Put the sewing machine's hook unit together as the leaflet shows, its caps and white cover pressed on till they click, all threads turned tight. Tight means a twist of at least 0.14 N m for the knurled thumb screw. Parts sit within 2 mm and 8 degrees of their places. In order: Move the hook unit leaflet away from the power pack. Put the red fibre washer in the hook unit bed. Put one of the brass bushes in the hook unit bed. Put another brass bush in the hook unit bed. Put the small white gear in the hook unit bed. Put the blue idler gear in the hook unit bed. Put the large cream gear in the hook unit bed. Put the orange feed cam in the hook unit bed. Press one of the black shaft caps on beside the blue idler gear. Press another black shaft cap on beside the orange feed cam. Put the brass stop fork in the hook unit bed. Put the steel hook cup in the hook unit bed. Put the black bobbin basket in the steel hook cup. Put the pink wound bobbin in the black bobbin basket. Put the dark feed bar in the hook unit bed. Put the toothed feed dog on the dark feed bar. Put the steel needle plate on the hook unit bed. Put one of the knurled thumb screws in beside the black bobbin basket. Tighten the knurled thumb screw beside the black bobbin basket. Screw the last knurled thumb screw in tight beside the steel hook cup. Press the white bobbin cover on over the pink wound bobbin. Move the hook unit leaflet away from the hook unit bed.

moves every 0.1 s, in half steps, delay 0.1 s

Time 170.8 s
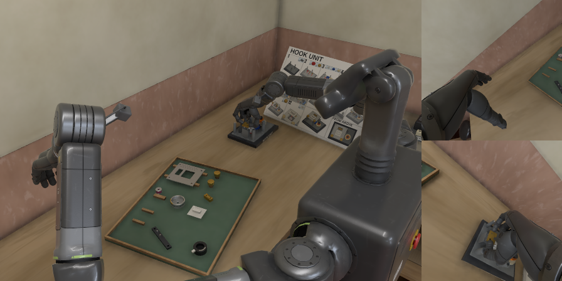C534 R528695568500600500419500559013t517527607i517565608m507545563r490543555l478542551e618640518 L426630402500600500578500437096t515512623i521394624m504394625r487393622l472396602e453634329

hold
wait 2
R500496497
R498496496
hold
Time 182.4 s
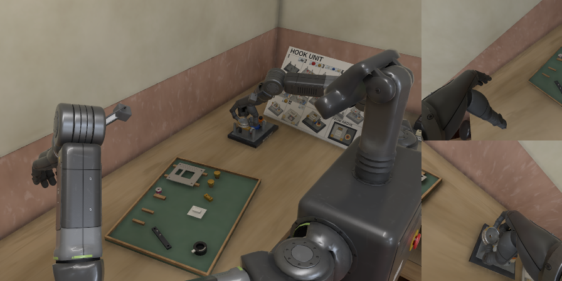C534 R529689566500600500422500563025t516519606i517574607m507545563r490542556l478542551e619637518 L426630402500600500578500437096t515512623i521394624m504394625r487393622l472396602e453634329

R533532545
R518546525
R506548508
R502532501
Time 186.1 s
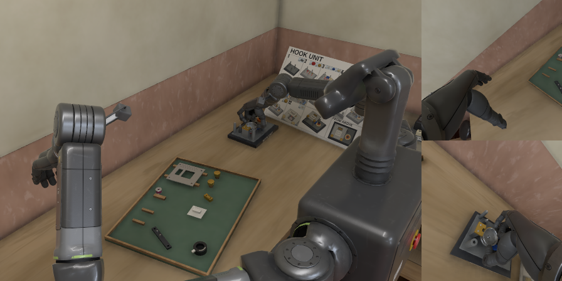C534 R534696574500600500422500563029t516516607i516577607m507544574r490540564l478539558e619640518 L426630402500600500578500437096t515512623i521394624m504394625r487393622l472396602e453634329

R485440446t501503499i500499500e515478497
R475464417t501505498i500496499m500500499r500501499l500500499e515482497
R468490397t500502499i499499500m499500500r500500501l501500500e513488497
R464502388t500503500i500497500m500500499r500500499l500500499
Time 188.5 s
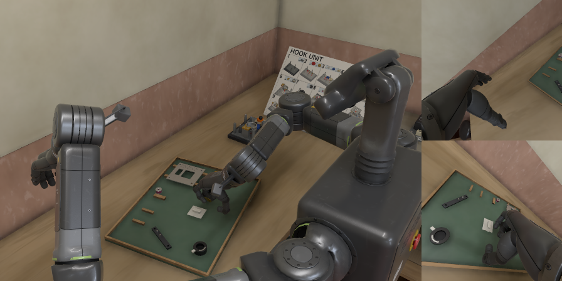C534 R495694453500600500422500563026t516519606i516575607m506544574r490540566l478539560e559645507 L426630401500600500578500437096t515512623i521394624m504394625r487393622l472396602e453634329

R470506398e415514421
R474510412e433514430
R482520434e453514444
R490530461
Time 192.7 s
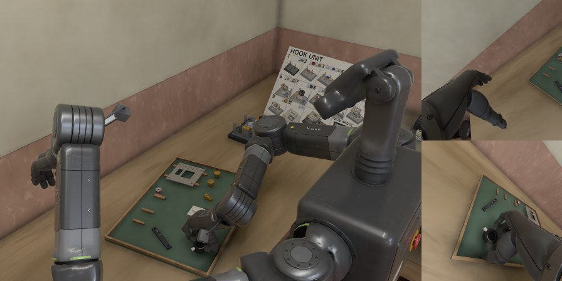C534 R488703431500600500422500563018t517523607i517569608m506544564r490541557l479540552e540652488 L426630401500600500578500437096t515512623i521394624m504394625r487393622l472396602e453634329

R524450571500496500500e548462562
R534474595500494500500e573476578
R538488611500494500500r500501499l500501499e594484584
R539490614500494500500e603484579
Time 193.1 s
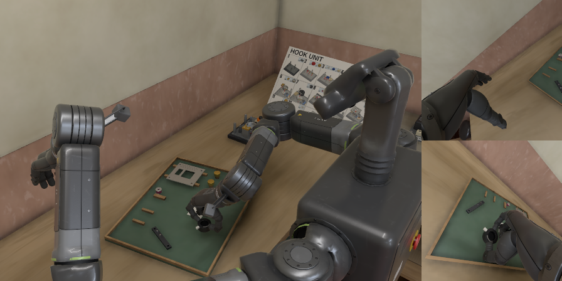C534 R493695445500600500421500561018t517523607i517569608m506545563r490542556l478541551e553646502 L426630401500600500578500437096t515512623i521394624m504394625r487393622l472396602e453634329

R538492611500494500500e608486567
R538492608500494500500e613482561
R538492611500494500500
R537492613500494500500
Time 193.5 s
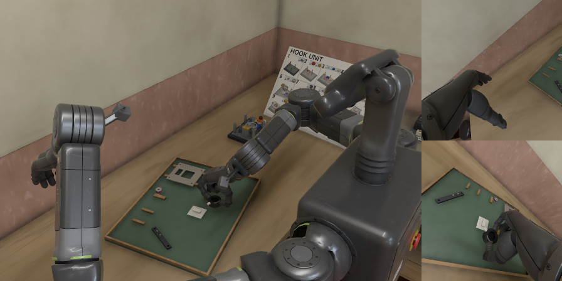C534 R500694467500600500418500558018t517523607i517569608m506545563r490543556l478542550e575643515 L426630401500600500578500437096t515512623i521394624m504394625r487393622l472396602e453634329

R537492613500494500500
R537492613500494500500
R540492612500494500500e608482513
R540492612500494500500
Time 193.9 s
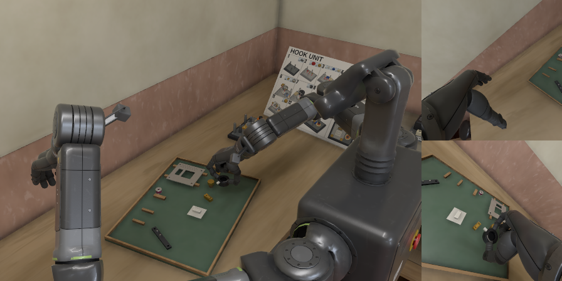C534 R507693489500600500416500554018t517523607i517569608m506545563r490543556l478542550e597640520 L426630401500600500578500437096t515512623i521394624m504394625r487393622l472396602e453634329

R538492611
R537492613500496500500
R538492611500494500500
R538492611502494501500
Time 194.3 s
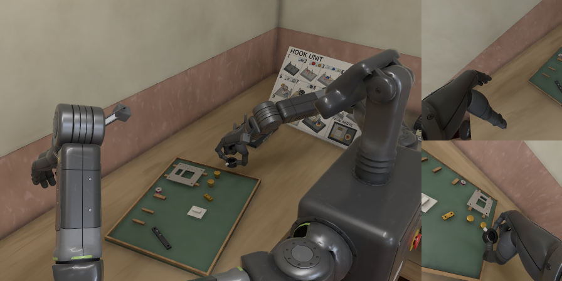C534 R514692511500600500414501551018t517523607i517569608m506545563r490543556l478542550e613638519 L426630401500600500578500437096t515512623i521394624m504394625r487393622l472396602e453634329

R538492611502494501500
R537492610502494501500e540490492
R537492613500494500500e528486494
R536490612500494500500e522492495
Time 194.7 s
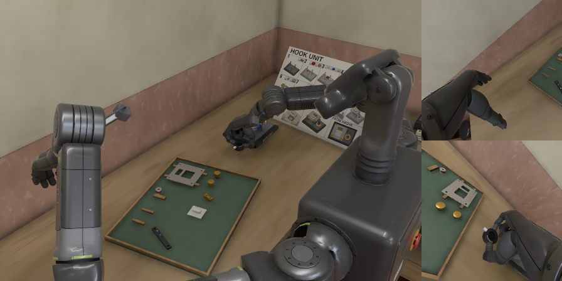C534 R521691533500600500412500547018t517523607i517569608m506545563r490543556l478542550e622637518 L426630402500600500578500437096t515512623i521394624m504394625r487393622l472396602e453634329

R537490610500494500500e510502498
R537490610502494501500e503502500
R538492611502494501500e493500502
R537494607502494501500
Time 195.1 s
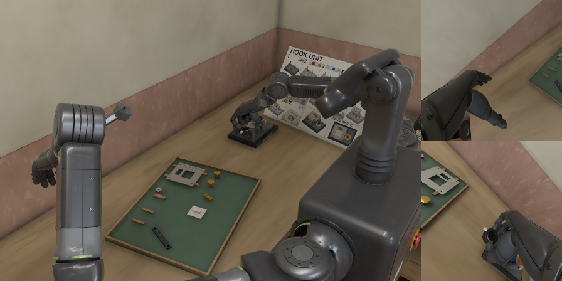C534 R528689555500600499410500544018t517523607i517569608m506545563r490543556l478542550e623637517 L426630402500600500578500437096t515512623i521394624m504394625r487393622l472396602e453635329

R531496598502494501500
R526508578
R516518549
R509526523
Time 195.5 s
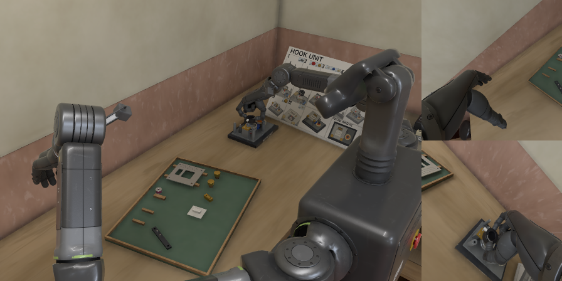C534 R534690573499600499409500541018t517523607i517569608m506545563r490543556l478542550e618639518 L426630402500600500578500437096t515512623i521394624m504394625r487393622l472396602e453634329

R503522505
R503508500
hold
R501496498501498498500
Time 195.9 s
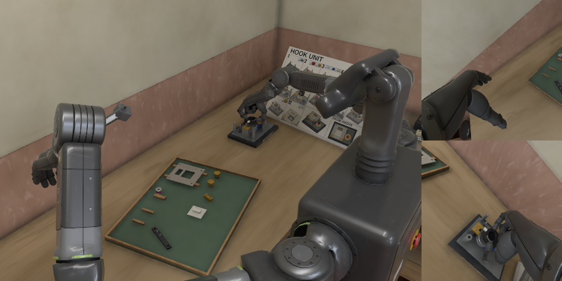C534 R534694575499600500409500541018t517523607i517569608m506545563r490543556l478542550e617640518 L426630402500600500578500437096t515512623i521394624m504394625r487393622l472396602e453634329

hold
hold
hold
hold
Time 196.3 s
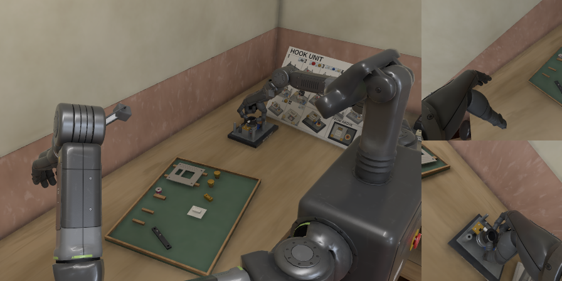C534 R534694575500600500408500540018t517523607i517569608m506545563r490543556l478542550e617640518 L426630402500600500578500437096t515512623i521394624m504394625r487393622l472396602e453634329

R501496496
R499496494
hold
hold
hold
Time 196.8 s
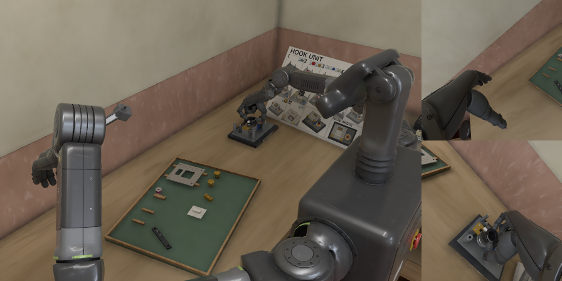C534 R534694575500600500409500540018t517523607i517569608m506545563r490543556l478542550e617640518 L426630402500600500578500437096t515512623i521394624m504394625r487393622l472396602e453634329

R501500498
R500502500
R500506500
R500506500
R501508498
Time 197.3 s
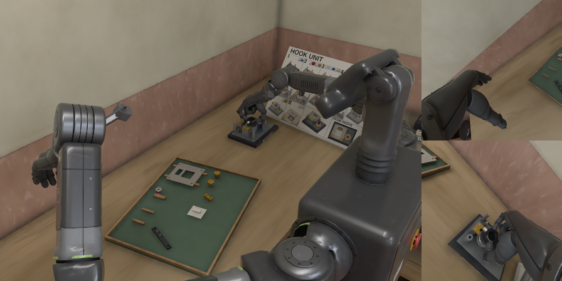C534 R534695575500600500408500540018t517523607i517569608m506545563r490543556l478542550e617640518 L426630402500600500578500437096t515512623i521394624m504394625r487393622l472396602e453634329

R501506498
R501506498
R501508498
R501508498
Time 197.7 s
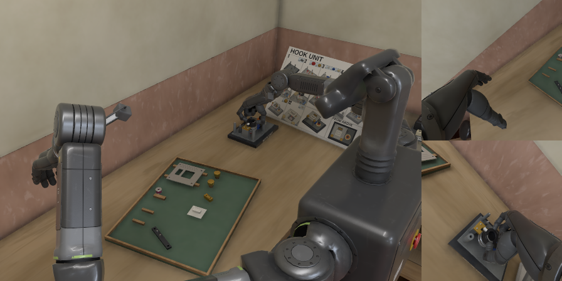C534 R534697575500600500408500540018t517523607i517569608m506545563r490543556l478542550e617641518 L426630402500600500578500437096t515512623i521394624m504394625r487393622l472396602e453634329

R501508498
R501504498
hold
R501498498t500502499i500497499
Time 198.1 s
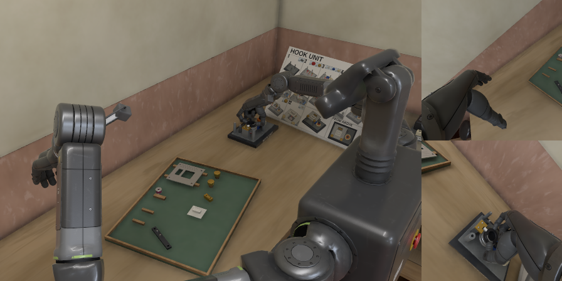C534 R534698575500600500408500540018t517523607i517569608m506545563r490543556l478542550e616641518 L426630402500600500578500437096t515512623i521394624m504394625r487393622l472396602e453634329

Rt501500500i500499500
Rt500499500i500501500
Rt499498500i500502500
Rt499498500i500502500
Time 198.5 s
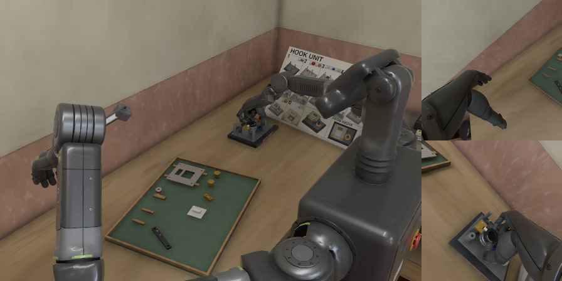C534 R534698575500600500409500540020t517522607i517570608m506545563r490543556l478542550e616641518 L426630402500600500578500437096t515512623i521394624m504394625r487393622l472396602e453634329

hold
Ri500501500
hold
Ri500501500
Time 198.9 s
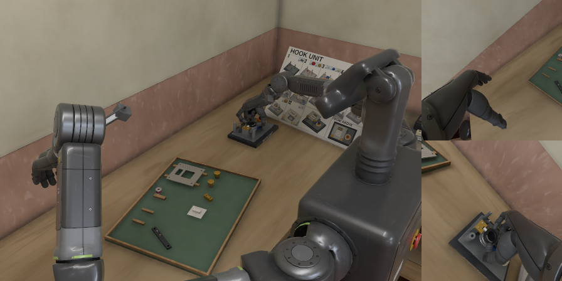C534 R534698575500600500408500540022t517521607i517572608m506545563r490543556l478542550e616641518 L426630402500600500578500437096t515512623i521394624m504394625r487393622l472396602e453634329

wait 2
R500478497
R498458493500498500500t500504499i500497499m500499511r500498510l501497509
R485444480500496500500t500506499i500495499
R469450462500492500500e496478502
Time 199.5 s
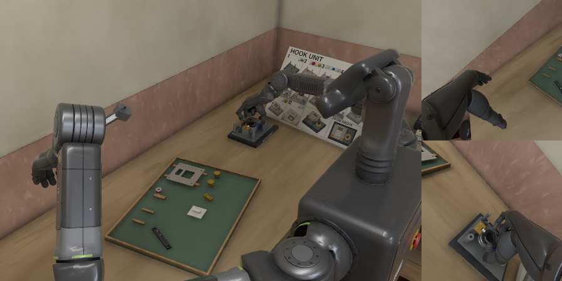C534 R533694575500600500408500540019t517523607i517571608m506543569r490541561l479539555e617640518 L426630402500600500578500437096t515512623i521394624m504394625r487393622l472396602e453634329

R443466440500486500500t500500499i500499500
R428488423500482500500t500502499i500497499m500500498r500500498l500501498
R420504414500480500500t501501500i500499500m500500501r500500501l501500500
R419506413500480500500t500499500i500498500m500500501r500500501
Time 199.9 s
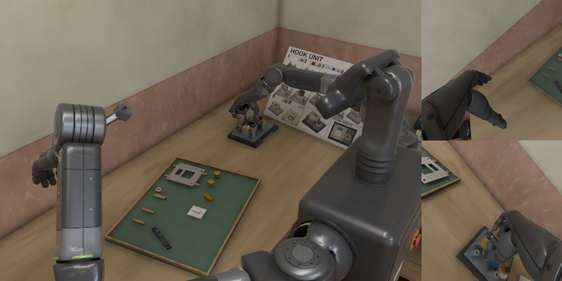C534 R522689563500600500405500531014t517526605i517567607m506544573r490541564l478539558e612638519 L426630402500600500578500437096t515512623i521394624m504394625r487393622l472396602e453634329

R420506414500480500500t500500501i500501501l500500501
R420504412499480502500e448500504
R420506414499480502500e445498501
R419504413500480500500
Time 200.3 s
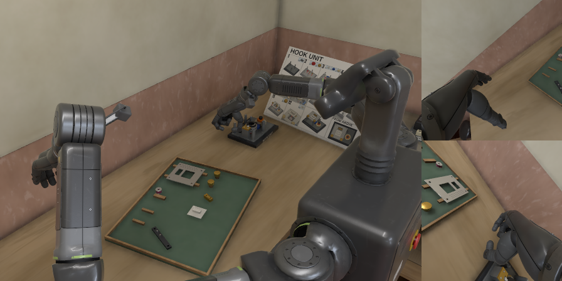C534 R506691546500600500402500518013t517527606i517567608m506544574r490541566l478539559e603639520 L426630402500600500578500437096t515512623i521394624m504394625r487393622l472396602e453634329

R420506414500480500500
R420506412500480500500
R419506413499480502500
R419504413499480502500e423502487
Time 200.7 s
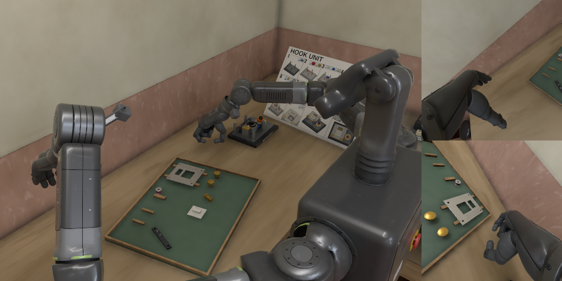C534 R490692530500600500400500504013t517527607i517567608m506544574r490541566l478539559e589640519 L426630402500600500578500437096t515512623i521394624m504394625r487393622l472396602e453634329

R420506414500480500500e420502481
R422504416502480501500e415502477
R422506416502480501500e417508471
R422506416499480502500e418506467
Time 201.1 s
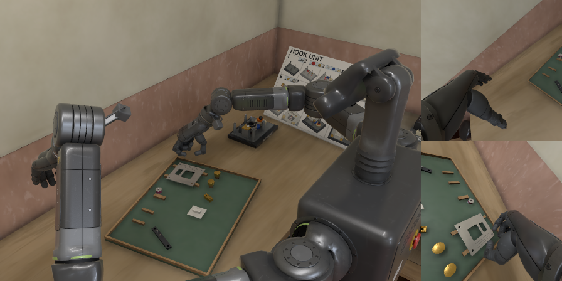C534 R474694513500600500400500490013t517527607i517567608m506544574r490541566l478539559e574641514 L426630401500600500578500437096t515512623i521394624m504394625r487393622l472396602e453634329

R420506414499480502500
R425506418500480500500
R434510429502482501500
R450518447502486501500
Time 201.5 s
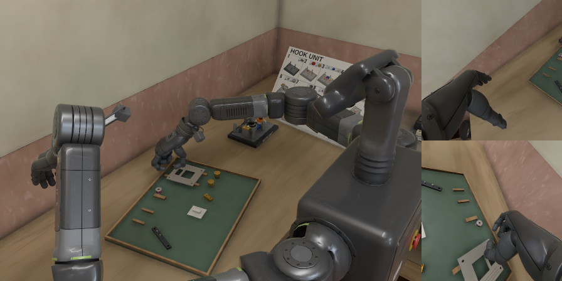C534 R458695497501600500403501477013t517527607i517567608m506544574r490541566l478539559e557643506 L426630401500600500578500437096t515512623i521394624m504394625r487393622l472396602e453634329

R472528467
R487532484
R498522496
hold
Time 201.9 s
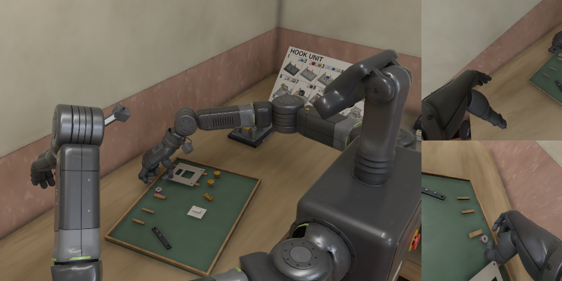C534 R453701491501600500404501473013t517527607i517567608m506544574r490541566l478539559e553646502 L426630401500600500578500437096t515512623i521394624m504394625r487393622l472396602e453634329

hold
hold
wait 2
R505498504
hold
